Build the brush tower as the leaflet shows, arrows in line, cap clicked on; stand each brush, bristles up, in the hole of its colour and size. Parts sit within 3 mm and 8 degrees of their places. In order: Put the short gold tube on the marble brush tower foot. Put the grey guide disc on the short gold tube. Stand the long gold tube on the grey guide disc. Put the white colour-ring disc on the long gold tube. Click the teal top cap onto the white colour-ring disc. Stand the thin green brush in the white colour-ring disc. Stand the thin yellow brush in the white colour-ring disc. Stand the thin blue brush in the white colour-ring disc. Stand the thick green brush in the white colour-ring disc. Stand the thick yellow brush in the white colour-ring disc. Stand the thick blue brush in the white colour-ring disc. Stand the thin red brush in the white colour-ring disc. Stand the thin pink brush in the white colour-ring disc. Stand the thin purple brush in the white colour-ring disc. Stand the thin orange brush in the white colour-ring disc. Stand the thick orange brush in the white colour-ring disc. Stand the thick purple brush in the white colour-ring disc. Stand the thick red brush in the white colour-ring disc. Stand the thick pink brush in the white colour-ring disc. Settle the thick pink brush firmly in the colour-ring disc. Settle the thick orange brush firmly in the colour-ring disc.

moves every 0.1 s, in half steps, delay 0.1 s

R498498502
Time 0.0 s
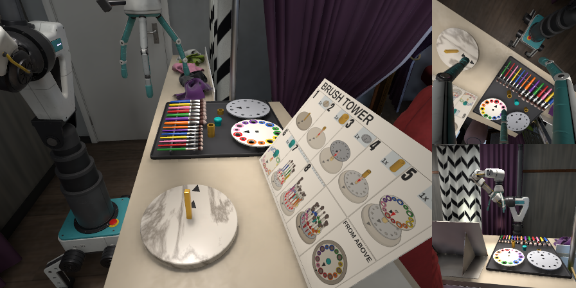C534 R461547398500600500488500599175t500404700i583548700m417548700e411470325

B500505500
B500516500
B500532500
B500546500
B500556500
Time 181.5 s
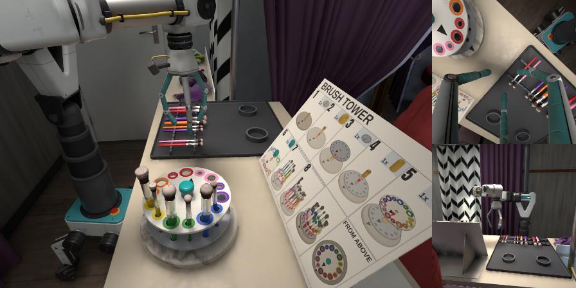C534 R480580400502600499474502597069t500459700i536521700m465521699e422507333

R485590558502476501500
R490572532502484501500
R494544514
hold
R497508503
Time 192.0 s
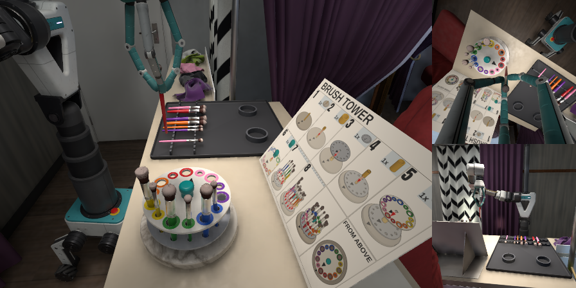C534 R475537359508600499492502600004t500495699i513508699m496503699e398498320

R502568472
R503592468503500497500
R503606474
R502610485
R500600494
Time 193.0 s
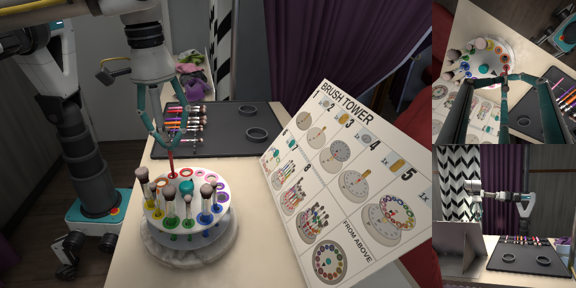C534 R477569354509600500492500600004t500495699i513508699m496503699e391509315

R499552502
R499548502
R499542502
R499538502
R499526504499500502500
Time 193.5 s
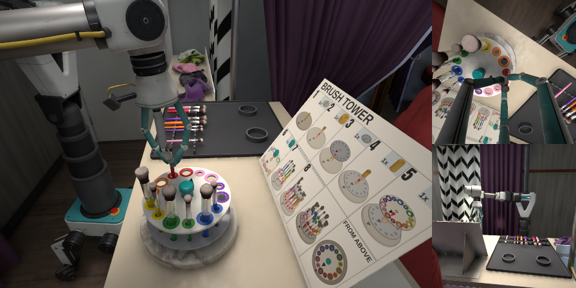C534 R477580354509600500492500600004t500495699i513508699m496503699e391513314

R502512506497500503500
hold
hold
hold
hold
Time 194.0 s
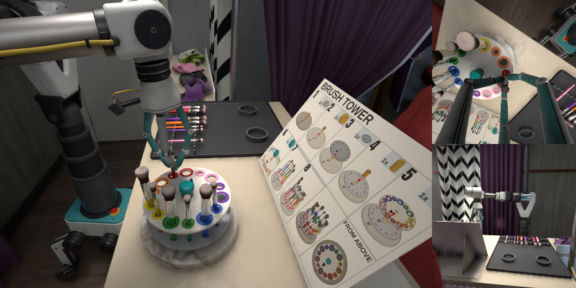C534 R477582354508600499492502600004t500495699i513507698m496503699e392513315

hold
R499502502t500503499i498499499m503498499
Rt500501500i500500501m500500501
Rt500499500i501500500m499500500
R499498502t500498500i501500500m499500500
R499494502t500497499i502501499m498501499
R499490502t500497500i502502500m497502500
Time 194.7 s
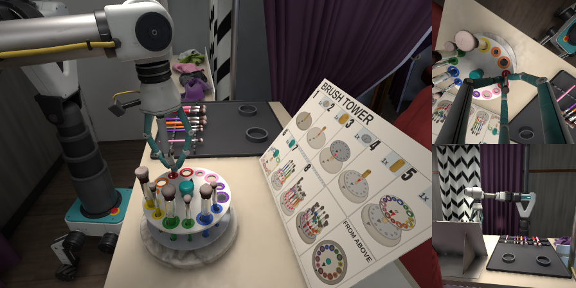C534 R477583354507600499492502600007t500493699i514508699m495504700e392513315

R499470502t500489500i508505500m490506500
R499446502t500484501i512507501m486508500
R499406502t500482501i515509501m483509500e501472504
R498378509500498500500t500483500i516509500m484509500
R497380540501492502500t500484500i515509500m485508500
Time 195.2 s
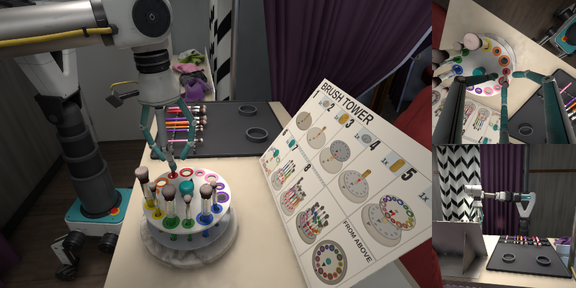C534 R477576354508600499492501600041t500475700i527516699m479512699e392512315

R496406582499482504500i509505500
R500458623500476506500t500495500i503501500
R500508648498474507500i498499500
R499548658500476506500i497498500e578494540
R498572661499476504500i496498500
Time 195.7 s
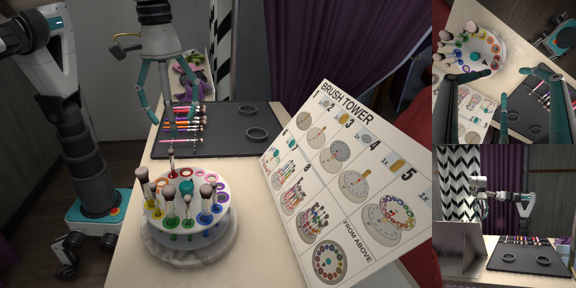C534 R477562369505600500482501598073t500459699i541523699m465520699e402505320

R497584659501478504500i496498500
R497588659501478504500
R497590657501478504500i499499500
R498592652501480504500e594526575
R497596630501482504500e580526569
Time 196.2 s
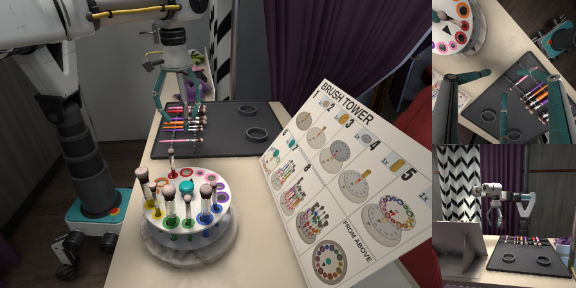C534 R477577399502600499467501594069t500459699i536521699m465520699e419506331

R497596601501486502500e561534555
R497588561501490502500e539538535
R495570535e519532515
R496544516e508524506
hold
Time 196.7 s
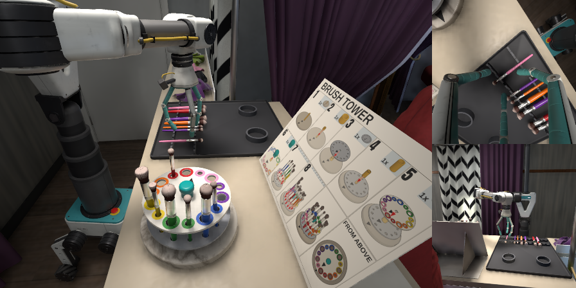C534 R477595417500600499458501591069t500459699i536521699m465520699e432512342

hold
hold
R498500501
hold
hold
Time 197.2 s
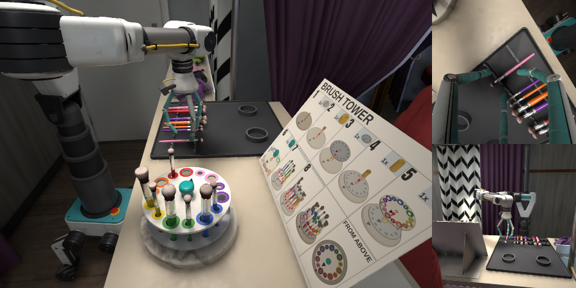C534 R477598418500600500458500591069t500459699i536521699m465520699e432513342

hold
Rt500512501i520512500m512493501
hold
Rt500513501i520512499m512493501
Rt500514499i513508499m513493499
Rt500514499i510506500m510494499
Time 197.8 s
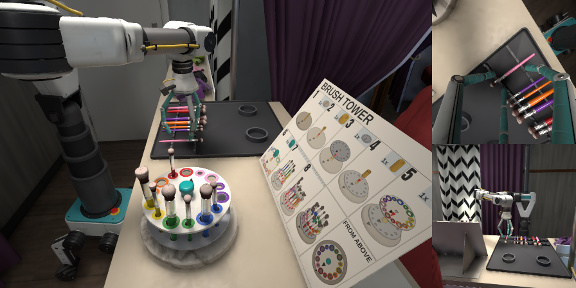C534 R477598418500600500458500591067t500472701i556533699m477514700e432513342

Rt500510499i507504500
hold
hold
hold
R499512504
R499526504
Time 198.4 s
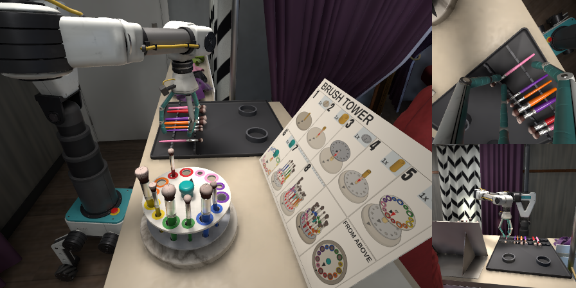C534 R477598418500600500458500591058t500487699i567539699m486508699e432513342

R497536505
R499536504
R499532504
R499528502
R499520502
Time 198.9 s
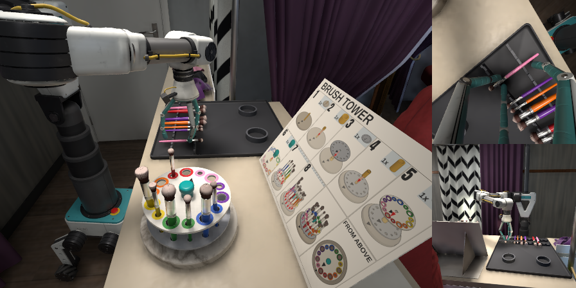C534 R477604418500600500458500591058t500487699i567539699m486508699e433516343

hold
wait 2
Rm499500501
Rm498500501
Rt500505500m505496501
Rm509493500
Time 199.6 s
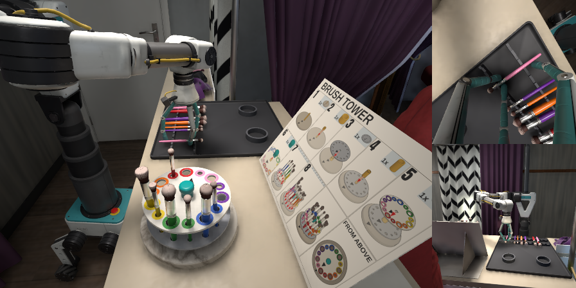C534 R477607418500600500458500591058t500487699i567539699m488508700e433517343

Rm510493500
Rt500505499m507496498
Rt500502500m499501499
Rt500501500m497502499
Rt500499500
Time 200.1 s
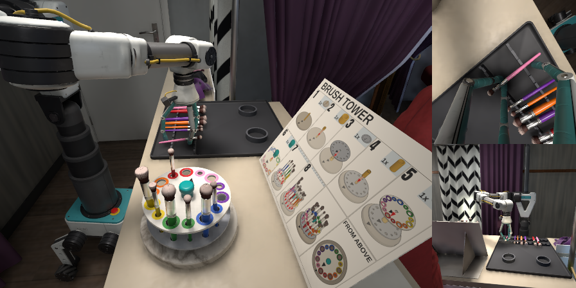C534 R477607418500600500458500591048t500492700i567539699m495503699e433517343

Rm498501500
hold
hold
hold
R496478501499500504500i497498500
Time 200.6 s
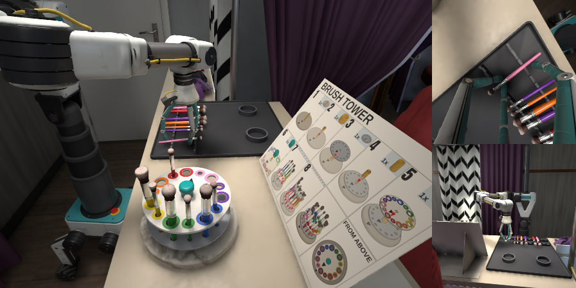C534 R477607418500600500458500591051t500491699i567539699m493504699e433517343

R492460500501500510500i492495500
R484440501499500513500i489493500
R473432501499498513500i489493500
R461430501499498513500i489494500
R450434500499500513500i489494500
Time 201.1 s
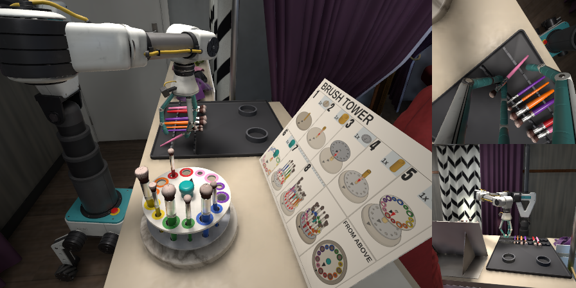C534 R475598418494600500458498591040t500491699i554531699m493504699e433515343

R441438498499500513500i489494500
R437446497499500513500i489494500e480476481
R439458499499500511500i489494500
R446470501498500509500i490494500
R463482502i490494500
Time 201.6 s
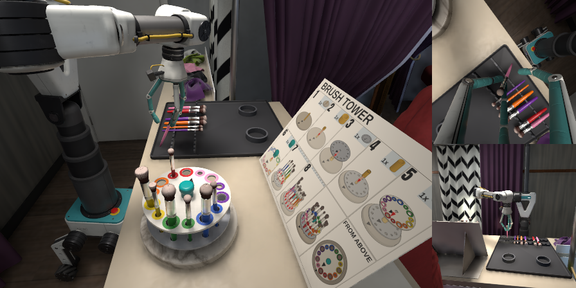C534 R463588417487599500458495591027t500491699i537521699m493504699e430510340

Ri490494500
R490494501i490494500
Ri490494500
Ri490494500
Ri490494500
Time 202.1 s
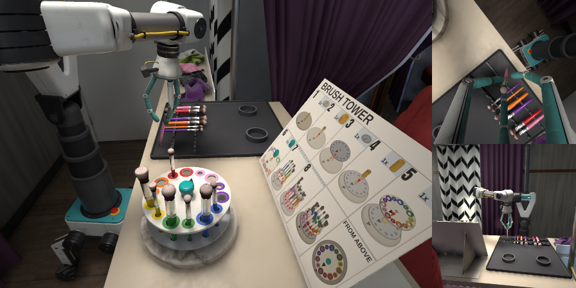C534 R460587417485599499458494591014t500491699i521512699m493504699e429509340

Ri490494500
Rt500503499i498499499m503498499
Rt500509496i492496496m511493495
Rt500516494i486492493m519489492
Rt500512496m515492494
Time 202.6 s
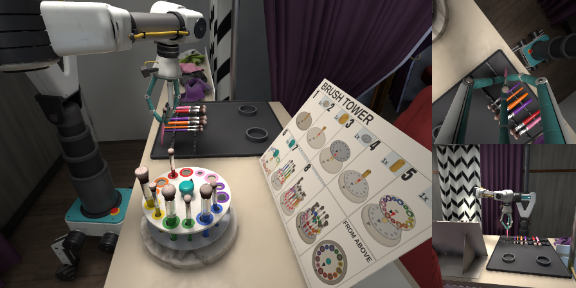C534 R460587417485599499458494591003t500495698i512507698m495502698e429509340

R499496502i484490493m515493494
R505482503
R511466503t500507498i490493496m512495495
R528446504i493495498m510494496
R543436504t500507498m510495496
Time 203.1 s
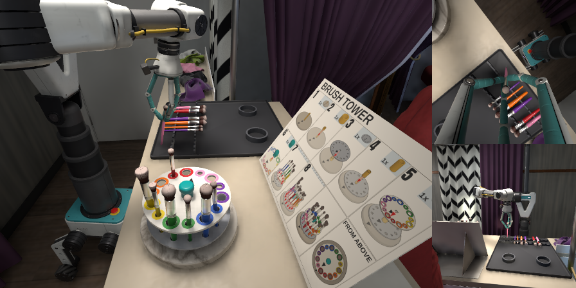C534 R461584417485599499458494591003t500495698i512507698m495502699e430509340

R560440506t500506498i494496498m509495497
R568452506t500505498i495497498m507496497
R562466507t500503498i496498498m506496497
R549476505t500503499i497498499m505497498
R530486504
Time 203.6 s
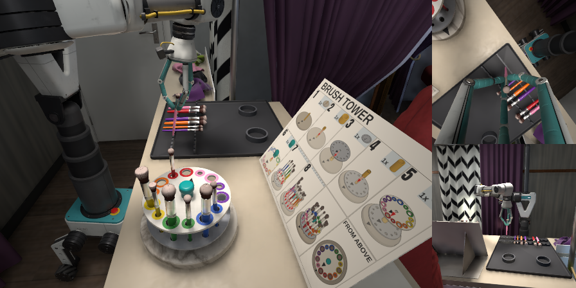C534 R472575418484599499458494591004t500495698i513507698m495503699e433505345

Rt500506498i493496497m509495496
R505496503
Ri493496498
hold
Rt500506498
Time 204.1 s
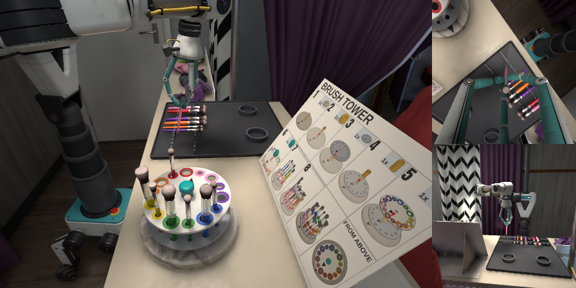C534 R475574418484599499458494591004t500495698i513507698m495503699e434504347

R498496501i494496498m508495497
R503484482499502498500t500504499i495497498m507496497
R507468460501506496500i496498499m506496498
R517444429500510492500t500503499m505497498
R522426400501514489500i497498499
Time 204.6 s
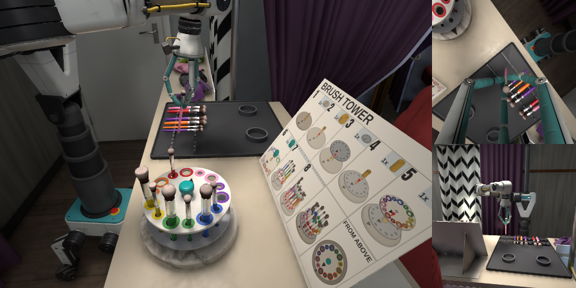C534 R476571415486599500459495591004t500495699i513507699m495503699e433504345

R526410380501518487500
R529400367500520485500i497498499m505497498e429470441
R531396362500520485500t500503499e428470446
R533394360500520485500e432472453
R532398358500520485500e441478461
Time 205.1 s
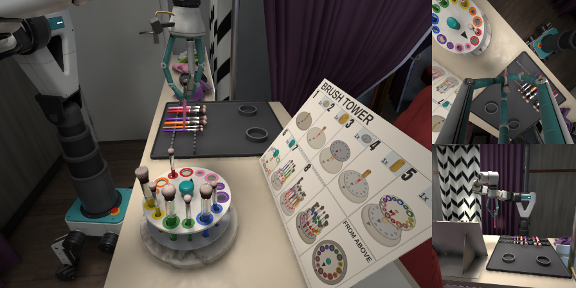C534 R483554391494600502470497595005t500495699i513507699m495503699e421499334

R532404358500520485500e447480467
R531420360498520486500
R529442369498518486500
R524464393497514488500
R518480418498510492500
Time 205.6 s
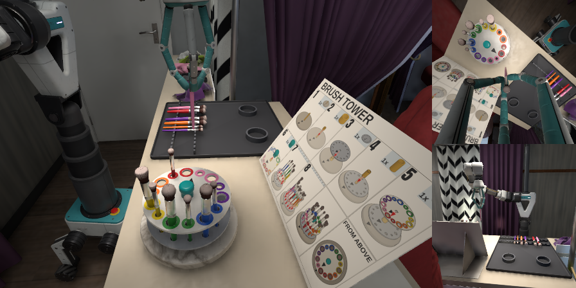C534 R490539364504600503482498598005t500495699i513507699m495503699e411495328

R509490452498506494500
hold
hold
hold
hold
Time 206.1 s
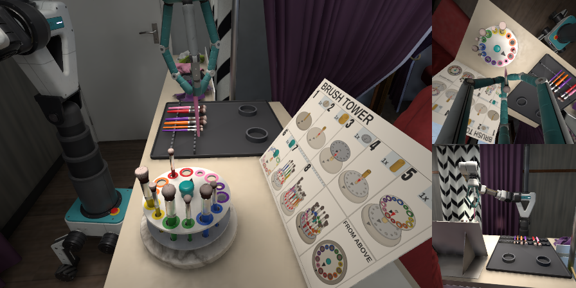C534 R492537355507600502486499599005t500495699i513507699m495503699e408495326

R499522504
R497550503501500502500
R497588503
R497612503
R497620503501500502500
R497614503
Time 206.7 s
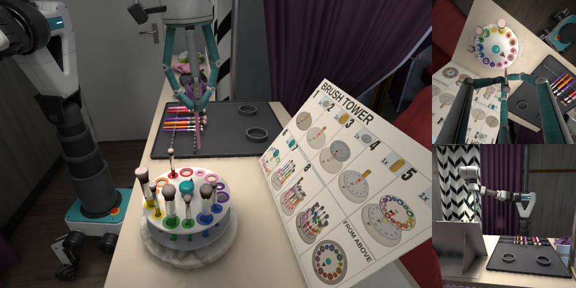C534 R492548355506600502486499599005t500495699i513507699m495503699e407500324

R499602502e488534487
R499592502
R499580502
R497572503
R499564502
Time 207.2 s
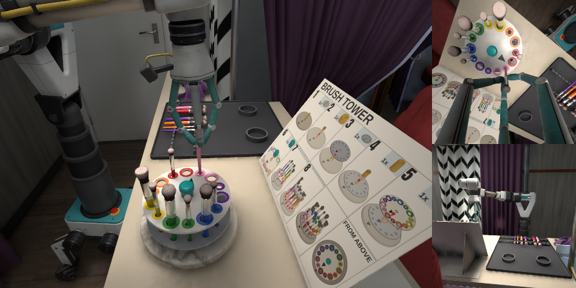C534 R492568355505600502486499599005t500495699i513507699m495503699e406507322

R498558501
R496550501
R497542503
R495530504499500498500
R495516504499500496500
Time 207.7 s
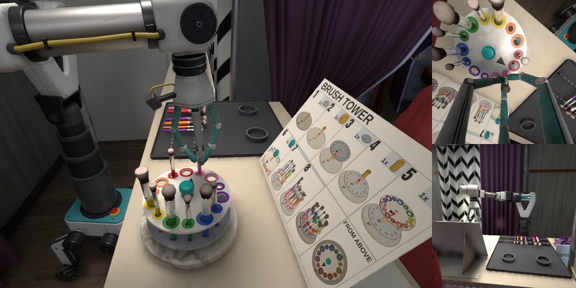C534 R492580355505600502486499599005t500495699i513507699m495503699e405511321

R495504504
R495500504499500496500
hold
hold
hold
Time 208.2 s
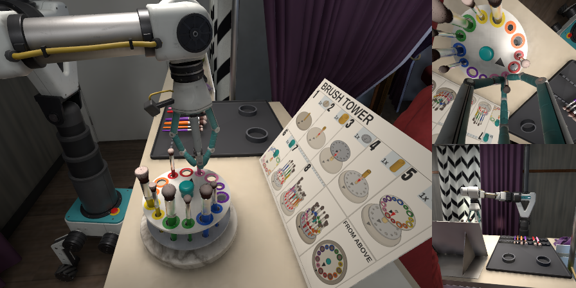C534 R492582356507600502486500599005t500495699i513507699m495503699e404512320

hold
Rt500501499i499499499m502499499
Rt500499500i500500501m500500501
Ri501501500m499500500
Rt500498500i501501500m498501500
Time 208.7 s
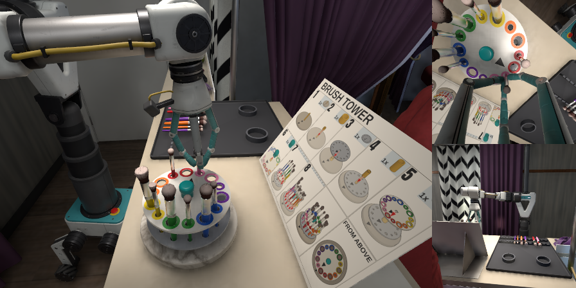C534 R492582356508600502486500599006t500494699i514508699m494503700e404512320

R499496502t500498500i502501499m498501499
R499490502t500495500i503502500m496502500
R499470502t500488500i508505500m490506500
R499444502t500484501i512507501m486508501
R499404502t500482501i515509501m484509500
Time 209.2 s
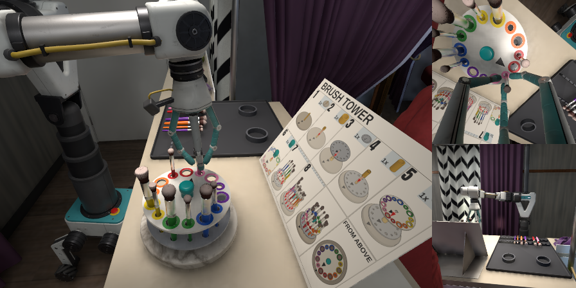C534 R492581355508600502486500599024t500484699i521512699m486508699e404511320

R496376509t500483500i515509500m485509500
R490380544499492502500t500484500i514508500m486508500e517458516
R481406587499486504500i508505500e530456525
R474458628498480507500i502501500e542470530
R471502654498480507500i498499500
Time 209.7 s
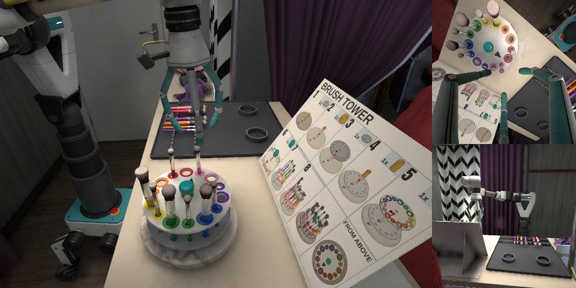C534 R491561362507600502482500598072t500459699i540523700m465520700e406505322

R468538665497482505500i497498500
R467556668499484504500i496498500
R465566668499484504500
R465570668501484504500
R465572668501486504500e577514565
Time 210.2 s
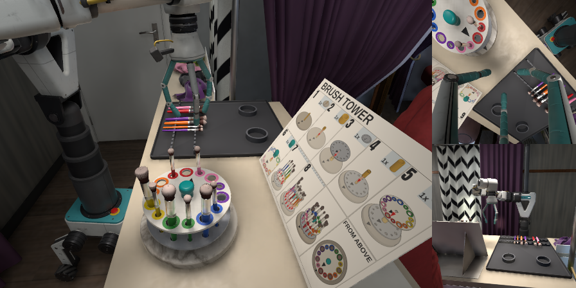C534 R485569393503600500471501596070t500459699i536521700m465520700e418503330

R465572668501486504500e578512571
R465570668499486502500
R465574664499486502500
R471580639501488502500
R477586608501490502500
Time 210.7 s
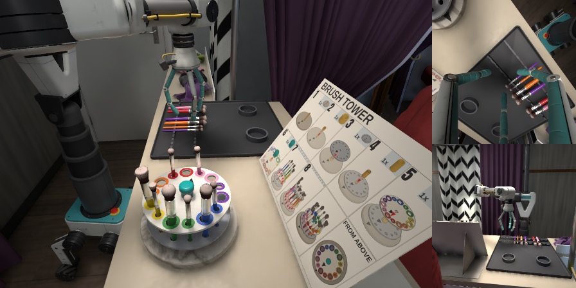C534 R479584425501600499462501592070t500459699i536521700m465520700e434505346

R484580567
R490568536
R494544516502498499500
R496522507502498499500
hold
